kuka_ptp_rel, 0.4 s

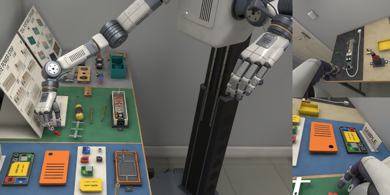R joints 38 20 -31 43 75 -52 -36, 633 -186 34, -18 33 -93, 88 48 0, 11, tips 15 28 124, 16 66 126, 7 43 74, -10 40 66, -21 39 59. L joints -9 75 41 120 78 -89 19, 427 455 466, 0 0 -100, -100 0 0, 96, tips 15 12 123, 21 -106 124, 4 -106 125, -13 -107 122, -28 -104 102. Torso joints 879. Base. Camera 1131 881 846, -58 -65 -49, -78 62 10

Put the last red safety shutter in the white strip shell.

R: PTP_REL {A1 0.53, A2 -1.36, A3 0.62, A4 -3.69, A5 0.84, A6 0.87, A7 -3.22}
R: GRIP(11.7)
L: PTP_REL {A1 0.00, A2 -0.30, A3 0.37, A4 0.22, A5 -0.04, A6 -0.37, A7 -0.06}
